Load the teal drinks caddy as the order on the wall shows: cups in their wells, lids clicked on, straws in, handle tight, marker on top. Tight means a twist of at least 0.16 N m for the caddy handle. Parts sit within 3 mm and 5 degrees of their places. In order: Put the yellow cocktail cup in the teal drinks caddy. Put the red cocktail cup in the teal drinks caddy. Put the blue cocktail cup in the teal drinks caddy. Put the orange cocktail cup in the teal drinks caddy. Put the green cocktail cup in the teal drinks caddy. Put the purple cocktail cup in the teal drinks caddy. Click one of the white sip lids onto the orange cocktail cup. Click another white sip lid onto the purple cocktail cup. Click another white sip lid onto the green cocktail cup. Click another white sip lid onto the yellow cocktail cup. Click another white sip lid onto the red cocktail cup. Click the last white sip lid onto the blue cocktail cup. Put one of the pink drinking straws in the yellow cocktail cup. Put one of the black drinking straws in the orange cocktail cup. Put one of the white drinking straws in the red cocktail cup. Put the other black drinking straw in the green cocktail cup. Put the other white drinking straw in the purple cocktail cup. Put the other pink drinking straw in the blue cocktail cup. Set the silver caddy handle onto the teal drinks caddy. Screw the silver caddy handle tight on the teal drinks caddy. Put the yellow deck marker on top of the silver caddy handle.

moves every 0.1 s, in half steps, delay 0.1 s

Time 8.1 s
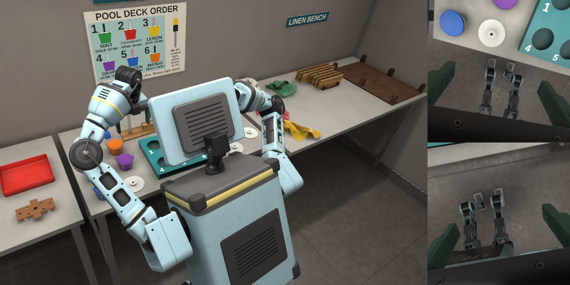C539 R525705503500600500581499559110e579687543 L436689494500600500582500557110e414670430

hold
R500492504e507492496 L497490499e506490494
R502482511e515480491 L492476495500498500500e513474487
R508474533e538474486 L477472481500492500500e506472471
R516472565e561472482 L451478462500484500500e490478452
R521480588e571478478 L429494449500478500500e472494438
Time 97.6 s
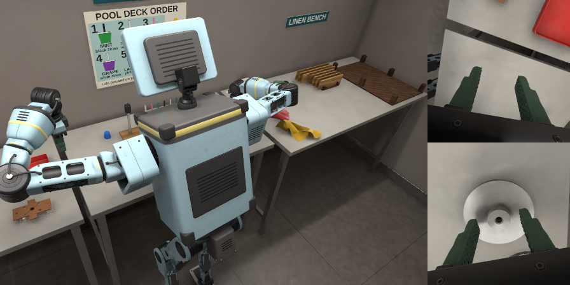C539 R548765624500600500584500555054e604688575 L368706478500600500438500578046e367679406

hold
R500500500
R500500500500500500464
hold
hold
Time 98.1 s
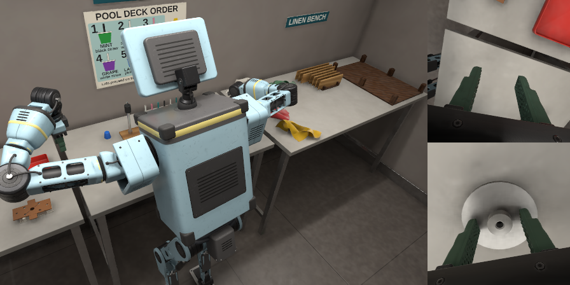C539 R548767624500600500584500555050e604688575 L368706478500600500438500578046e367679406

hold
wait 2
R500498500
R500488500
R496474498
R482456485500506500500
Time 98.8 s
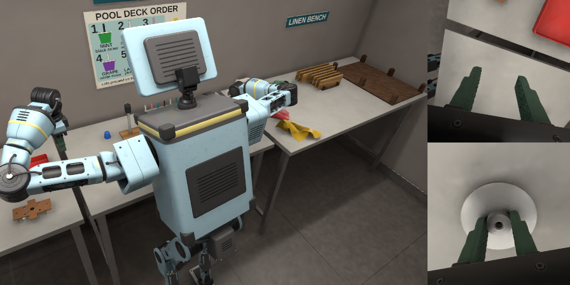C539 R548766624500600500584500555030e604688575 L368706478500600500438500578046e367679406

R464442471500512500500
R445442459500518500500
R432452450500522500500
R425462445500522500500e478484525
R423466442500524500500e471476529
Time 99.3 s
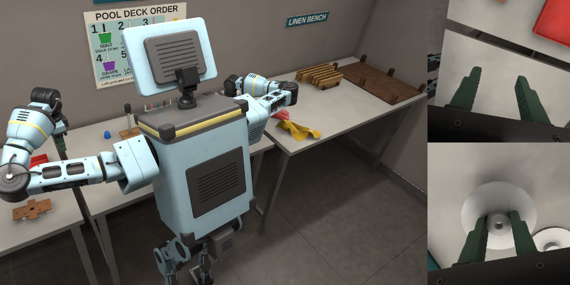C539 R537753615500600500590500544030e603686576 L368706478500600500438500578046e367679406

R422470440498526501500
R422474437498526501500
R421476438499524503500
R421478438499524503500
R421482438498526501500
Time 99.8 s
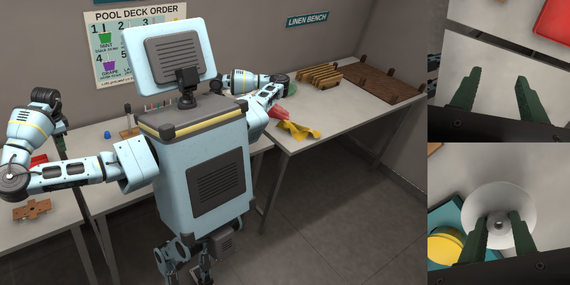C539 R517745598500600500598500522030e592681585 L368706478500600500438500578046e367679407

R422486440500526500500e423474539
R425492442501524502500e420476534
R433498447499522503500e428480527
R454508462498514501500
R476514480498508501500
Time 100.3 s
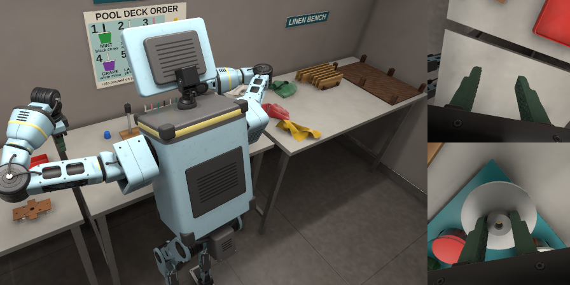C539 R497742582500600500600500499030e572675595 L368706478500600500438500578046e367679407

R491512494
hold
R500500500
hold
hold
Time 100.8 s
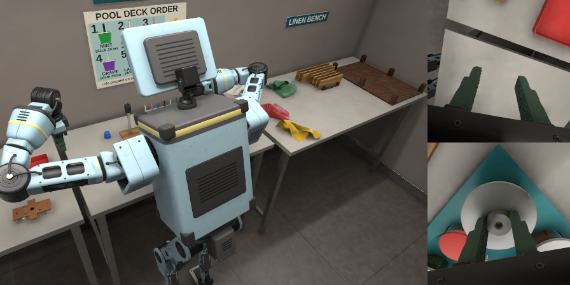C539 R493744580500600500600500496030e568675596 L368706478500600500438500578046e367679407

R504506500
R509514499
R508518498
R504518500
R500518500
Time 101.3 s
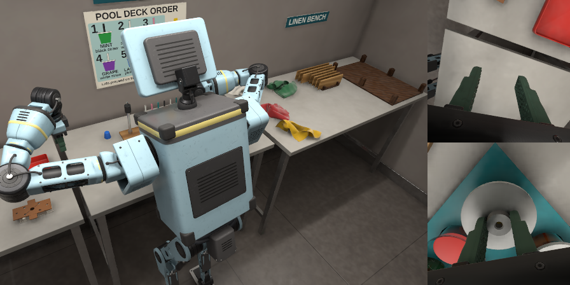C539 R495747579500600500600500496030e568676596 L368706478500600500438500578046e367679406

R498516501
R498520501
R500524500
hold
hold
R501514497
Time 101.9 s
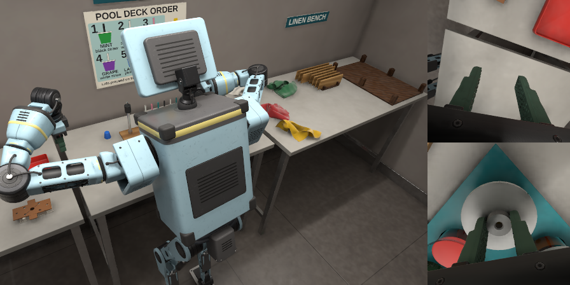C539 R494748580500600500600500496030e568677596 L368706478500600500438500578046e367679406

R501506497
R501496497
R501488497500500500500
hold
R500492500
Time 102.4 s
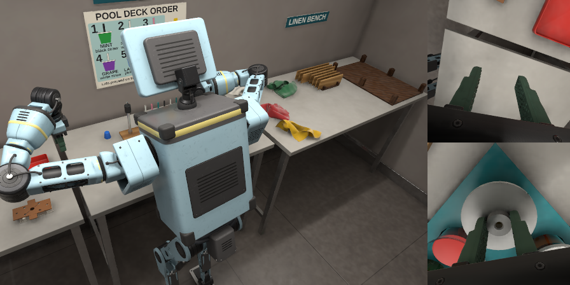C539 R494747579500600500600500496030e568677596 L368706478500600500438500578046e367679407

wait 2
R500500500
hold
R500502500
R500508500
R500510500500500500516
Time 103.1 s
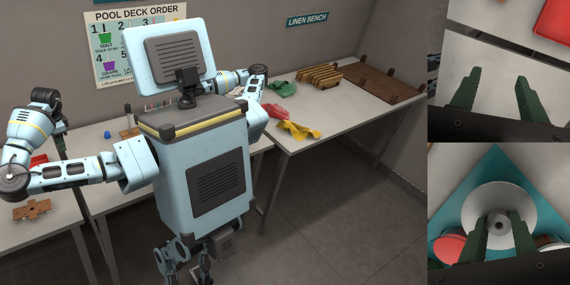C539 R494747579500600500600500496030e568677596 L368706478500600500438500578046e367679407

hold
hold
hold
R500494500
R499482503
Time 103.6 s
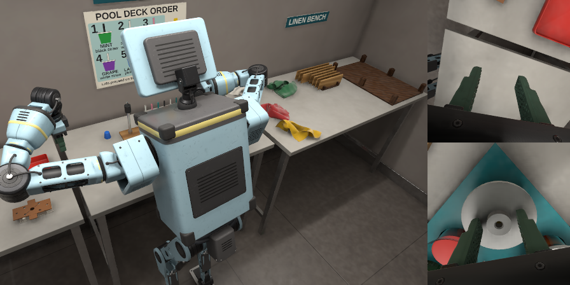C539 R494748579500600500600500496046e568678596 L368706478500600500438500578046e367679407

R491464517
R478450541500498500500e490470499
R466444563
R461446578499498498500
R457450584499496498500
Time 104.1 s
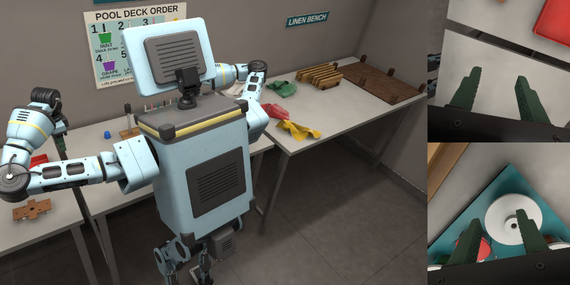C539 R489736589500600500600500497046e566672596 L368706478500600500438500578046e367679406

R456456585
R456460585502496499508
R455462588e447482504
R454466591503496501500e441484503
R453476592e432494504
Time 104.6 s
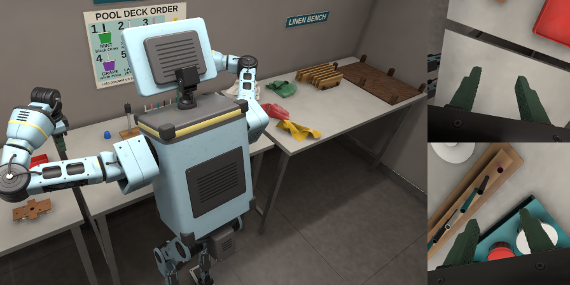C539 R477724613500600500600500500054e554669598 L368706478500600500438500578046e367679407

R454496591500496500500e425508503
R455522588e419520502
R460546580502496499500e422530498
R468574566e431544498
R475590548503498501500e445552498
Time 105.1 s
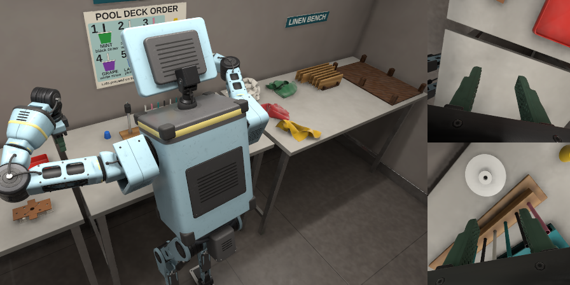C539 R465728636500600499600500504054e533672598 L368706478500600500438500578046e367679406

R485604533e460556499
R490602522
R496602512
R498582504
R500558500
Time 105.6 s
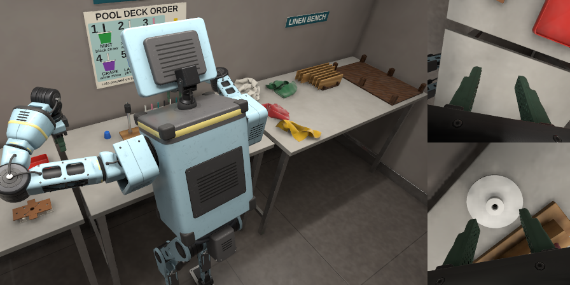C539 R461754643500600499600500504054e522686597 L368706478500600500438500578046e367679407

R501532502
R500512500
hold
hold
hold
R494512501
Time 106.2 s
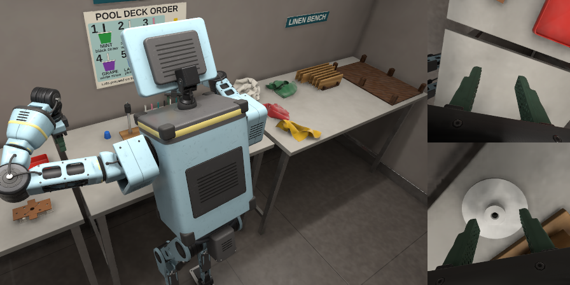C539 R461760643500600500600500504054e521691597 L368706478500600500438500578046e367679407

R488526500
R492532498
R497528499500498500500
R501518502
hold
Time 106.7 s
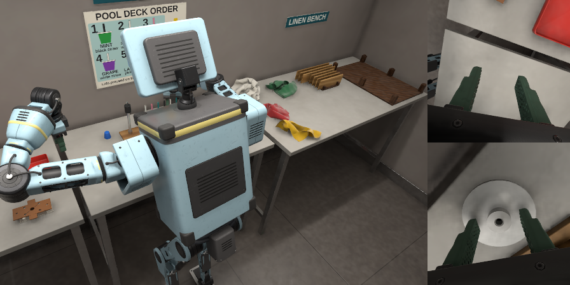C539 R459766643500600500600500505054e518695595 L368706478500600500438500578046e367679407

R500502500502500499464
hold
hold
hold
hold
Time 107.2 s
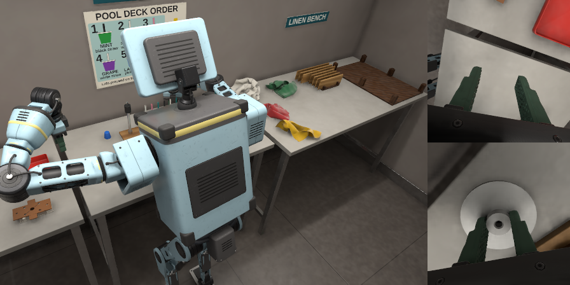C539 R459766643500600500600500505029e518695595 L368706478500600500438500578046e367679407

hold
R500498500
R500486500
R499468503
R498436501e508460505
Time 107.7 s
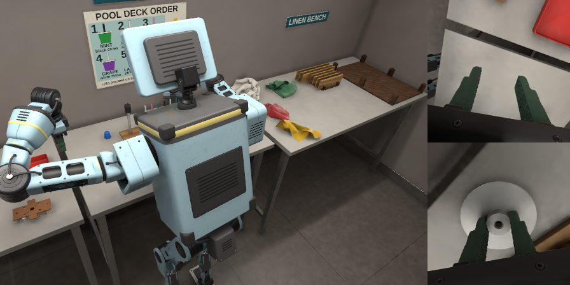C539 R459764643500600501600500505028e518694596 L368706478500600500438500578046e367679407

R500412500e510446505
R501396497e515442505
R502394492e514442503
R501392478
R504398460498500501500
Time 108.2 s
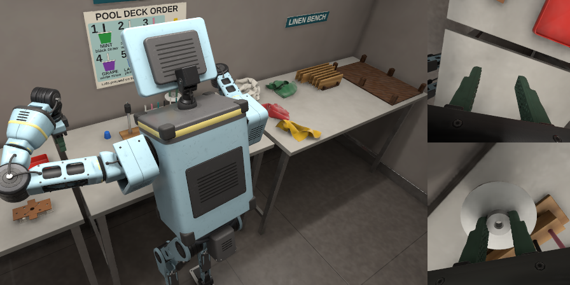C539 R459739642500600501600500505028e521681597 L368706478500600500438500578046e367679406

R507416438
R511432421
R513452406500498500500e557462501
R514470396e547468500
R514486391497498499500e541480498
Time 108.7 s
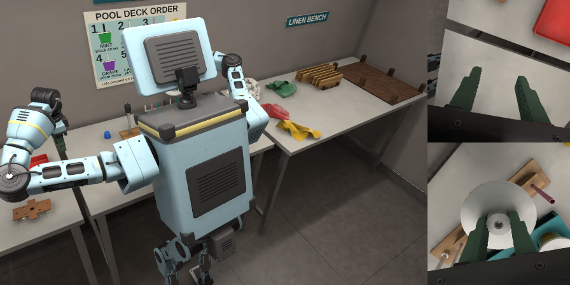C539 R462720622500600502600500506028e535668598 L368706478500600500438500578046e367679406

R513496390e532488499
R513506390497498499500e525492499
R513514390498496501500e518492499
R513518390
R514530391497498499500
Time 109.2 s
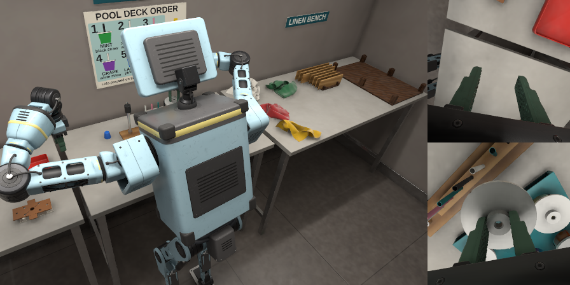C539 R467721592500600501600500509028e543664597 L368706478500600500438500578046e367679406

R511538398
R510556405497498499500
R510572424e480520505
R506578445498498501500
R503562470
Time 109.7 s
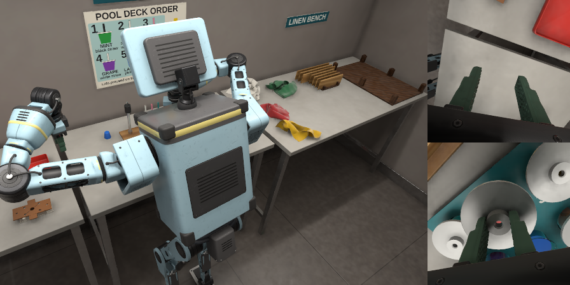C539 R470735568501600501600499510028e540666598 L368706478500600500438500578046e367679407

R502544487
R501520497
hold
hold
R499510503
R499518503
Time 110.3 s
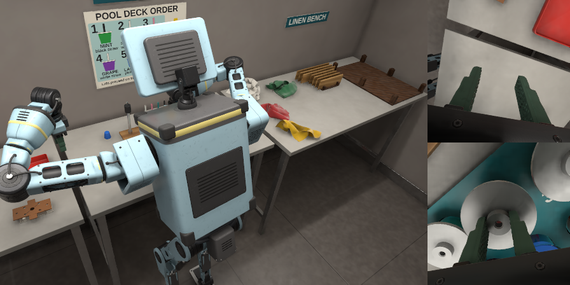C539 R470743565500600500599500510028e537671599 L368706478500600500438500578046e367679406

R501522502
R500518500
R500518500
R500516500
R500520500
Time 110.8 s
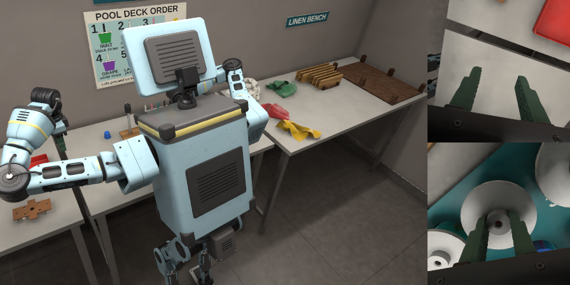C539 R470748566500600500599500510028e537674599 L368706478500600500438500578046e367679406

R500524500
R502524499
R502522499
R502516499
R502506499
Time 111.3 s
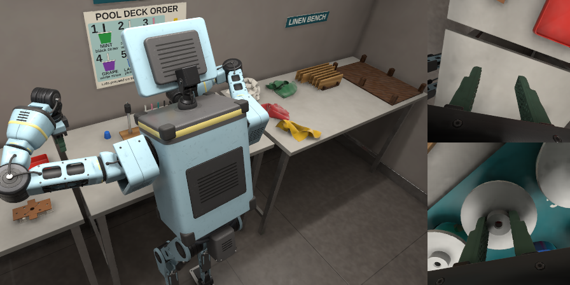C539 R470748566500600501599500510028e537674599 L368706478500600500438500578046e367679406

R502496499e502492499
R502490499e504488500
R500488500e502490499
hold
hold
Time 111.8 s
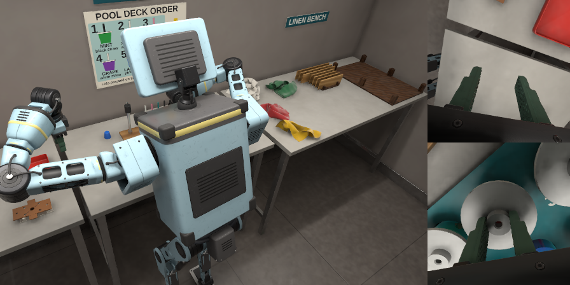C539 R470747566500600500599500510028e537673599 L368706478500600500438500578046e367679407

hold
R500506500
R500510500500500500518
R500508500
hold
hold
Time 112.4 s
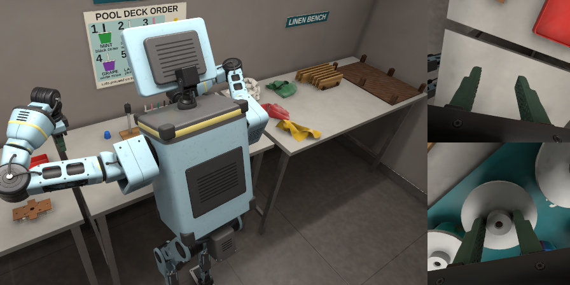C539 R470748566500600500599500510045e537674599 L368706478500600500438500578046e367679407

R500498500
R500486500
R505472501
R526456508500498500500
R547448516500494500500
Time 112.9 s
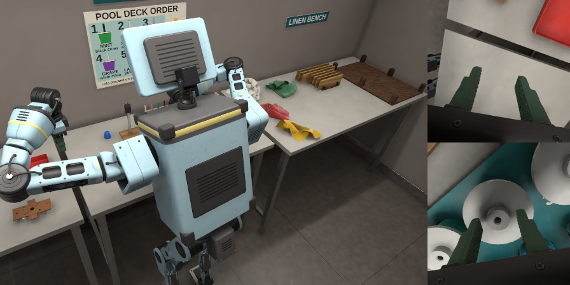C539 R471744566500600500599500510046e538672599 L368706478500600500438500578046e367679407

R573458524500492500500
R592478528500490500500e610496489
R600496533499488498500e618508482
R602506534499488498508e622520473
R601514532501490497500
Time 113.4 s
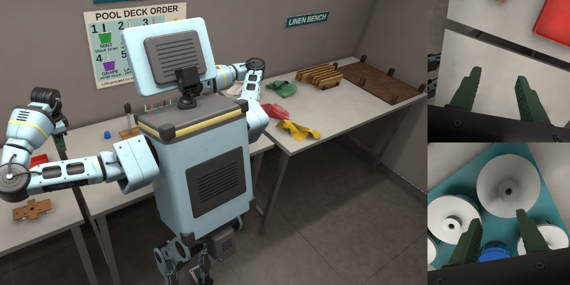C539 R493737573500600500598500519046e563670596 L368706478500600500438500578046e367679406

R601518532502490499500
R600520533500490500500
R601522532499490498500
R601522532501490497500
R599522532501488497500
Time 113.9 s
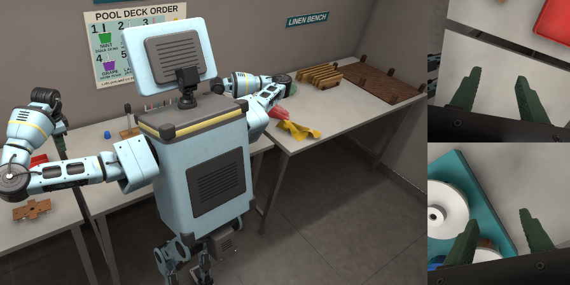C539 R521742582499600500596501529054e595681582 L368706478500600500438500578046e367679406

R599524532501488497500
R600524533502490499500e567540410
R601524532502490499500e557540412
R599524532501490497500e546536418
R599528532499488498500
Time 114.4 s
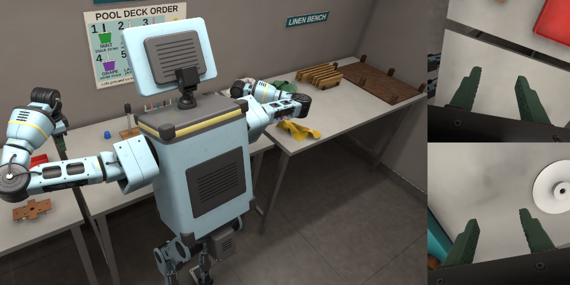C539 R548748591499600500592501539054e616692559 L368706478500600500438500578046e367679406

R596530531499488498500
R593534530501490497500
R581536526501492497500e514510457
R555532518502494499500
R529526508
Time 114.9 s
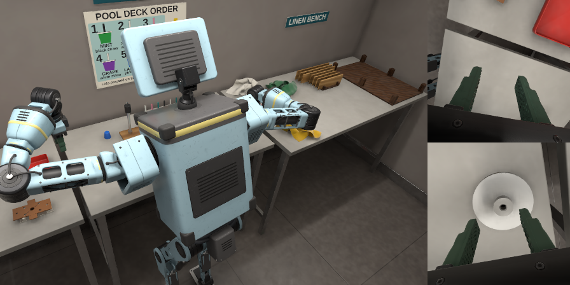C539 R571757599500600500588500547054e623696543 L368706478500600500438500578046e367679406

R511514503
hold
R498500501500500500500
hold
R498502501
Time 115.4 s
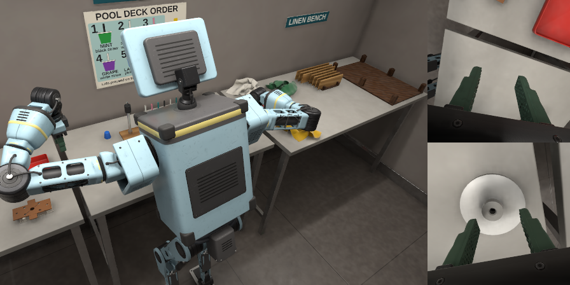C539 R573760599500600500588500548054e624697541 L368706478500600500438500578046e367679407

R496508500
R491516501
R488524503
R488528503
R493524500
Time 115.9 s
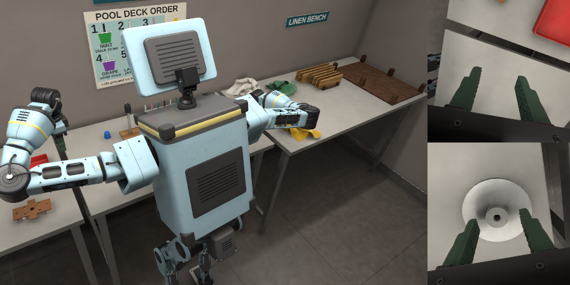C539 R571764600500600500588500548054e623696543 L368706478500600500438500578046e367679407

R497520499
hold
hold
R500500500500500500464
hold
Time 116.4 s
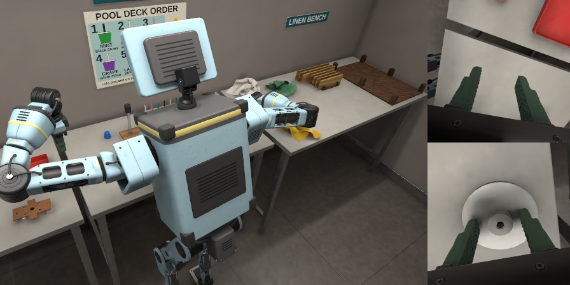C539 R571767600500600500588500547054e622695545 L368706478500600500438500578046e367679407

hold
hold
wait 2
R500498500
R500484500e500510493
R495468499
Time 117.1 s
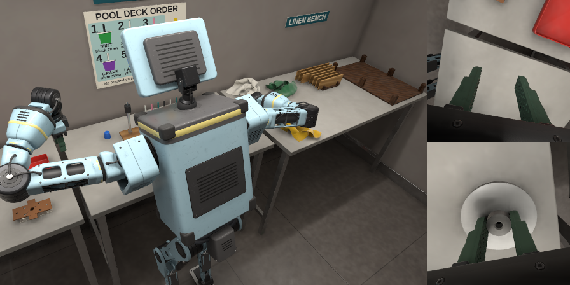C539 R571767600500600500588500547030e622695545 L368706478500600500438500578046e367679407

R472446496
R448430492500498500500
R423432486
R406444480
R398456475
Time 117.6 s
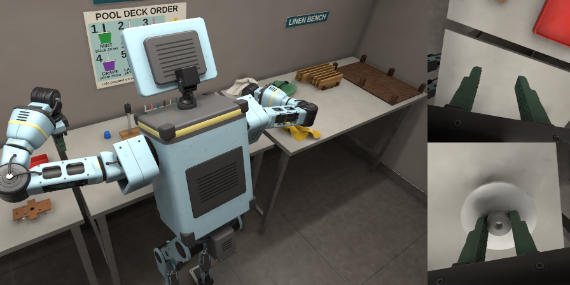C539 R561753598500600501588500548030e621694549 L368706478500600500438500578046e367679407

R397464469498498501500
R396470463
R395474458499498503500
R397478453499498503500
R399480449499498503500e419456579
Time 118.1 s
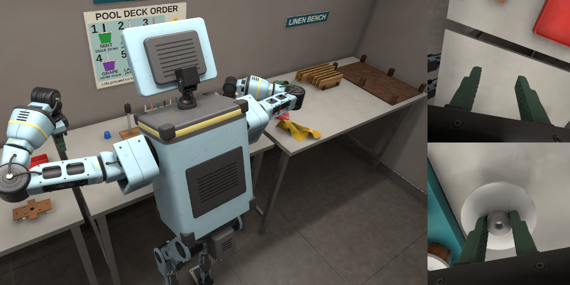C539 R533743589500600500587499549030e608686571 L368706478500600500438500578046e367679407

R403480444e406450573
R404478439500498500500e400448570
R409480434498496501500e389454560
R409480431
R413482426499498503500
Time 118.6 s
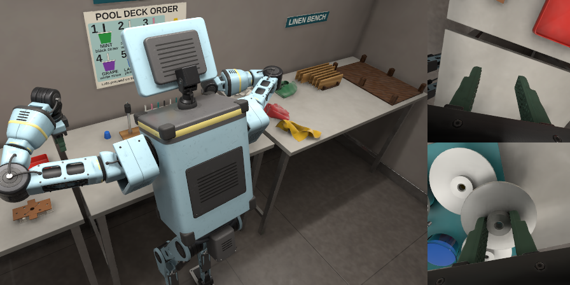C539 R507737573501600500586499551030e581674591 L368706478500600500438500578046e367679406

R417484421
R420488418498498501500e365462516
R425494415498498501500e365466505
R430506416e369482495
R441516421498498501500e381492488
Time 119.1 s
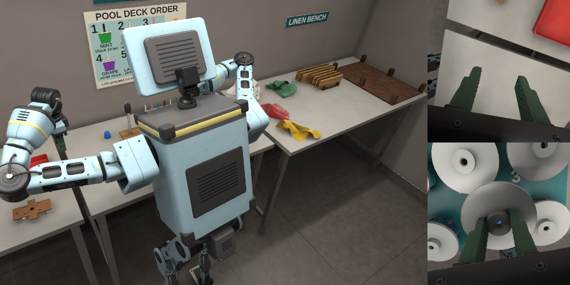C539 R485734551501600501585499553030e545664597 L368706478500600500438500578046e367679407

R461524447
R480526475
R493518492499500503500
hold
hold
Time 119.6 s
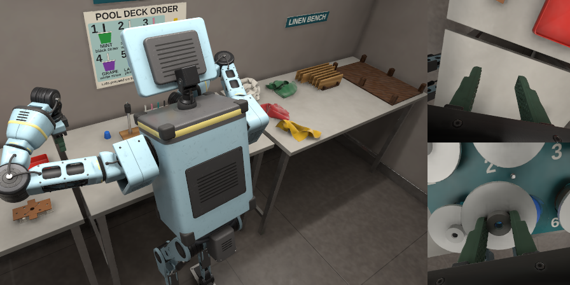C539 R476739539501600500585499553030e525665595 L368706478500600500438500578046e367679407

hold
hold
B499496500
B497490500
B495483500
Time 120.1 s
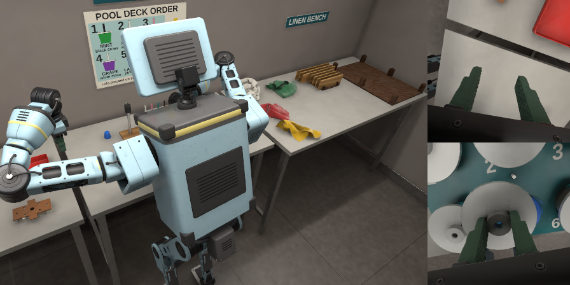C539 R477739539500600500585500553030e526665595 L368706478500600500438500578046e368679407

B493477499
B492472499
B491469499
B491467499
B490466499
